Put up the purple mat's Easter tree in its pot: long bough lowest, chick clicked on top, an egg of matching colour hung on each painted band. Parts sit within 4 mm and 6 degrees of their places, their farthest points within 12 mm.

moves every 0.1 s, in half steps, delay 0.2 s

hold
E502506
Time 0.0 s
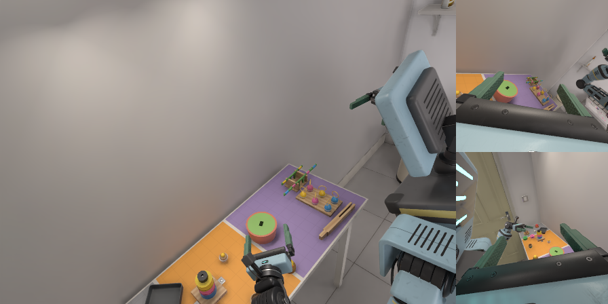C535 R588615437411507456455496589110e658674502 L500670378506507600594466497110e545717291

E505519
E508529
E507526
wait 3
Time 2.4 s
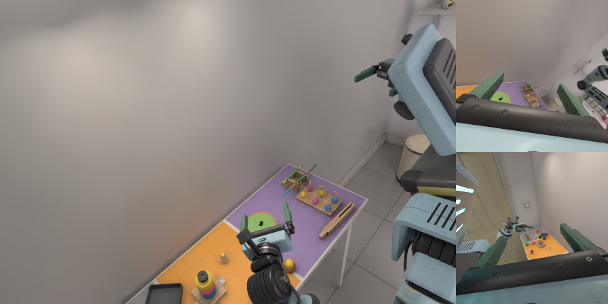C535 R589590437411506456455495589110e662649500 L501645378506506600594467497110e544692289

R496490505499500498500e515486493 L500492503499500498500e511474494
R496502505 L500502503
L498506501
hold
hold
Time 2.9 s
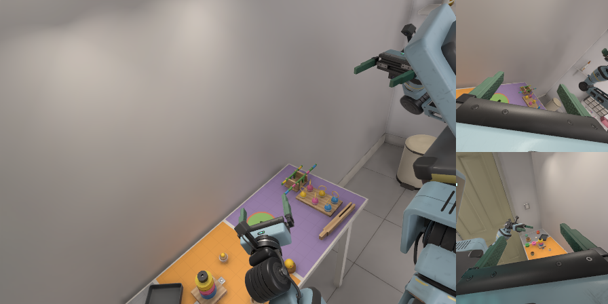C535 R588585438411507456455496589110e665644498 L500640379506507600594466497110e546684288

L502496499
B501501500
B502505500
B505511501
B507516502
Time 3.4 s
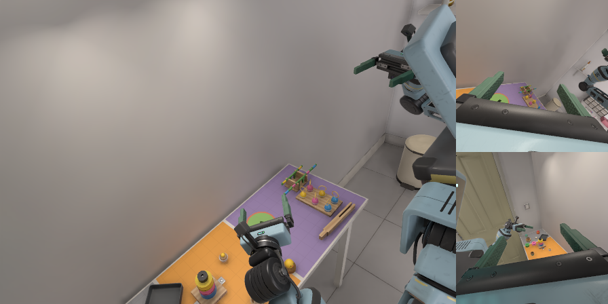C535 R588585438411506456455496589110e665644498 L500640378506507600594466497110e545684288

B509521502
B511525502
B513529502
B515532502
B516535503
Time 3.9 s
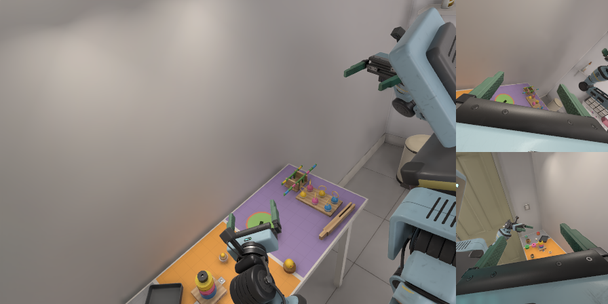C535 R578585434411506455455495589110e655644495 L491640374505507600594466497110e536684284

B516536503
B516537503
B517537503
B516536503
B516535503
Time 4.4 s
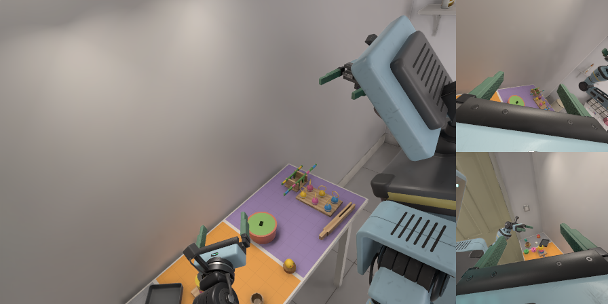C535 R558585427411506454454495589110e634644489 L471640366504507600594466498110e518684276

R500500500 B515533503
B513530502
B511526502
B510522502
B508517502
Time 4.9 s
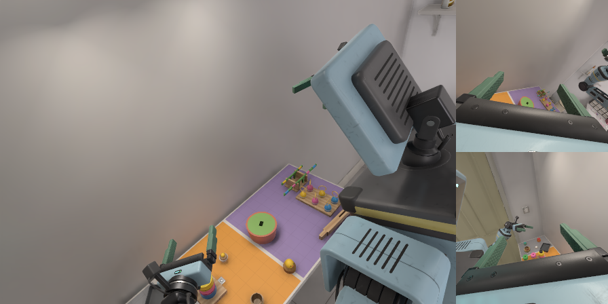C535 R538585420412507453453495588110e613644482 L452640358503507600594466499110e500684269

B506512501
B503507500
hold
hold
hold
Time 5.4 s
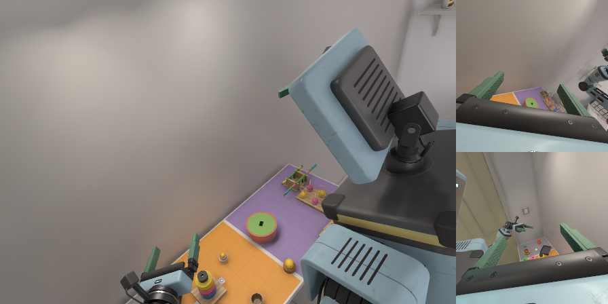C535 R528585416412507453453496588110e604644479 L443640355503507600594466500110e491684265

hold
hold
hold
hold
E500501
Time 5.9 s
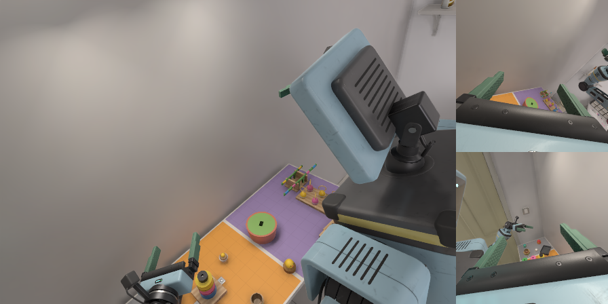C535 R529585416412506453453495588110e604644479 L443640355503507600594466500110e491684265

E487511
E463531
E441549
E436553
E452539
hold
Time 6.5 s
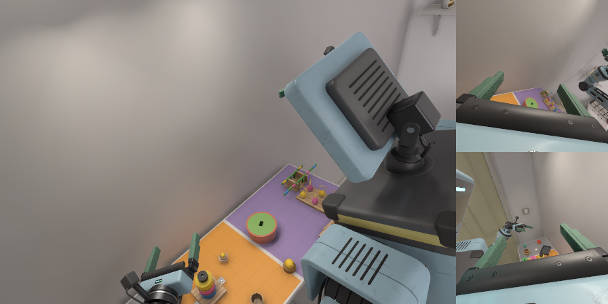C535 R529585416412506453453495588110e604644479 L443640355503507600594466500110e491684265

hold
hold
hold
hold
hold
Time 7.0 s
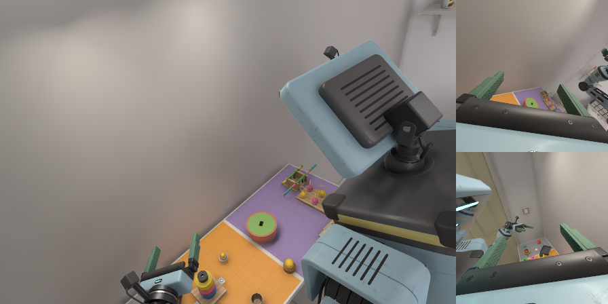C535 R529585416412506453453495588110e604644479 L443640355503507600594466500110e491684265

R504518501502498494460
R510540503505496486460
R518568506510496480460
R525592507514494473460
R531608509516492469467
R533614510516492469500
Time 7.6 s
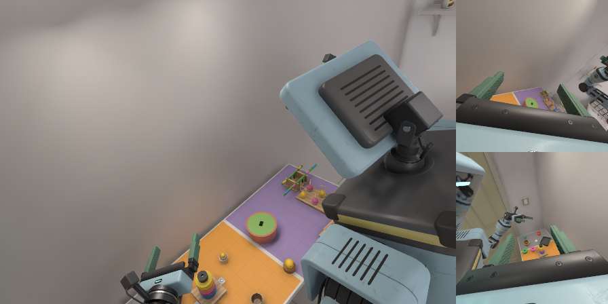C535 R532596417415519451450496586066e608646480 L443640355503507600594466500110e491684265

R533616510515492471500
R533614510514494473500
R533614510512494474500
R531614512513494477500
R527612514512494479500
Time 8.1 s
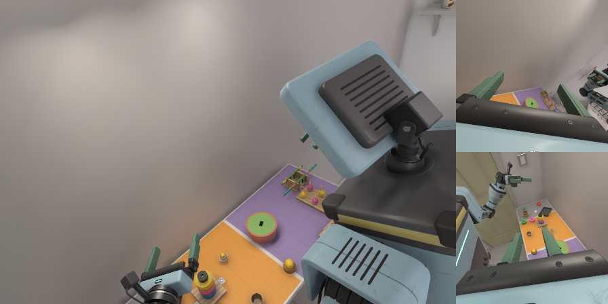C535 R540626420427547451444499583041e621655481 L443640355503507600594466500110e491684265

R525612520510496480500
R520610526511496483500
R515610532511496483500
R522608530509496485500
R535606527508496486500
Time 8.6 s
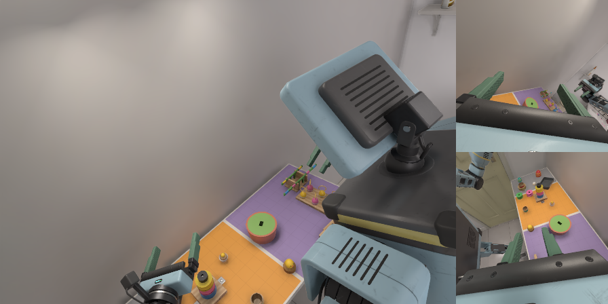C535 R547657425439564453440501580041e637665477 L443640355503507600594466500110e491684265

R545602520507496491500
R549600518507498491500
R551600516508498493500
R552600515508498493500
R553600513505498494500
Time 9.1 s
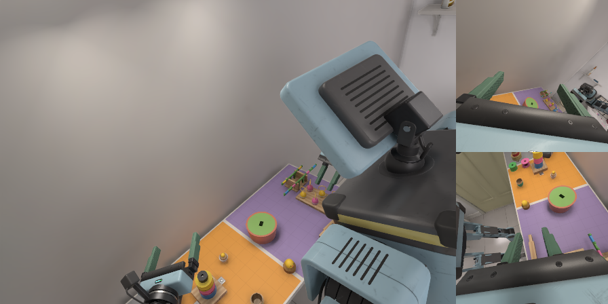C535 R557685431448573456438502578041e655670471 L443640355503507600594466500110e491684265

R551600512504498495500
R549602512505498496500
R544600509
R535590504503500500500
R524578501503498500500
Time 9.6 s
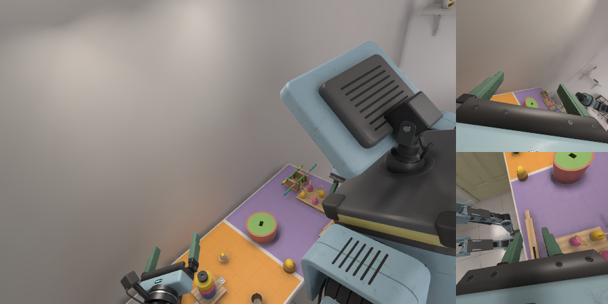C535 R571712435451577459436501577041e673666464 L443640355503507600594466500110e491684265

R510556497
R499536494
R498516496
hold
R500500500
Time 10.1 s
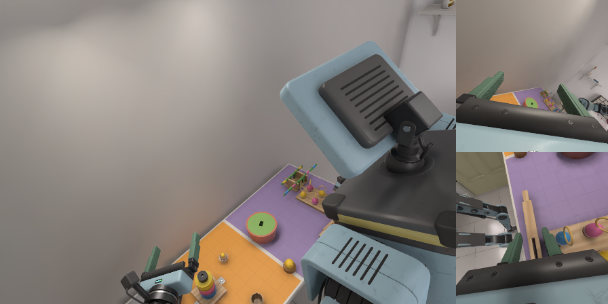C535 R574728434452577459435500576041e676669460 L443640355503507600594466500110e491684265

hold
R498502499
R492510494
R487520487500502500500
R485524486
R484524488
